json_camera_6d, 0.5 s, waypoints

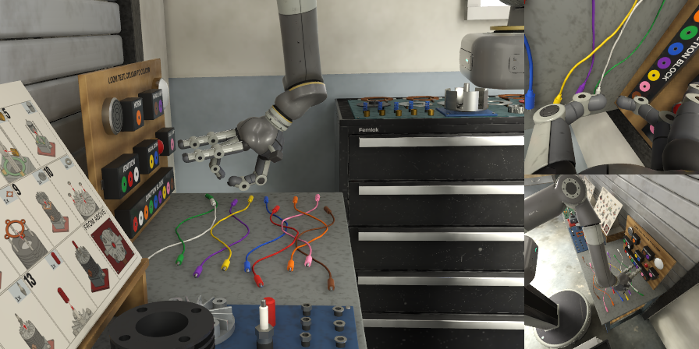R -86 13 1355, -65 73 24, -71 -46 -53, 15, tips 0 -20 158, 30 124 158, 0 18 160, -30 124 158. Base. Camera 411, -3 -97 -24
{"arm": {"position": [-0.086, 0.013, 1.355], "rotation": [0.275, 0.512, -0.814, -0.713, -0.460, -0.530], "gripper": 0.015, "thumb": [0.000, -0.020, 0.158], "index": [0.030, 0.124, 0.158], "middle": [0.000, 0.018, 0.160], "ring": [-0.030, 0.124, 0.158]}, "base": [0.000, 0.000, 0.000]}

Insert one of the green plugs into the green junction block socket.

{"arm": {"position": [-0.088, 0.008, 1.371], "rotation": [-0.462, 0.213, -0.861, -0.682, -0.706, 0.191], "gripper": 0.015, "thumb": [0.000, -0.020, 0.158], "index": [0.030, 0.125, 0.157], "middle": [0.000, 0.018, 0.160], "ring": [-0.030, 0.125, 0.157]}, "base": [0.000, 0.000, 0.000]}
